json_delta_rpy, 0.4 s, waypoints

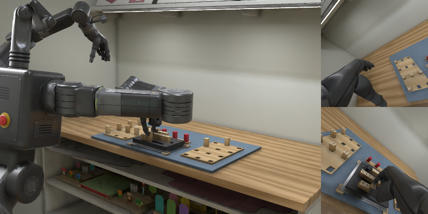R 433 -290 76, 5 -1 -100, 97 -25 5, 3, tips 16 35 124, 16 61 125, 6 45 63, -10 42 56, -22 42 51. L 514 17 345, 0 0 -100, -100 0 0, 96, tips 15 12 123, 21 -106 124, 4 -106 125, -13 -107 122, -28 -104 102. Base. Camera -835 -1013 466, 87 46 -19, 47 -88 2

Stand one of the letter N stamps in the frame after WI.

{"right": {"position": {"x": 0.3, "y": 1.6, "z": -15.4}, "rotation": {"roll": -0.2, "pitch": -0.1, "yaw": 0.0}, "grip": 0.00, "thumb": {"thumb_x": 1.4, "thumb_y": 10.8, "thumb_z": -3.6}, "index": {"index_x": 1.4, "index_y": -10.3, "index_z": -3.1}, "middle": {"middle_x": 0.0, "middle_y": 0.1, "middle_z": 0.0}, "ring": {"ring_x": -0.2, "ring_y": 0.2, "ring_z": -0.1}, "little": {"little_x": 0.5, "little_y": 0.0, "little_z": -0.2}}, "left": {"position": {"x": 0.0, "y": 0.1, "z": 0.0}}}
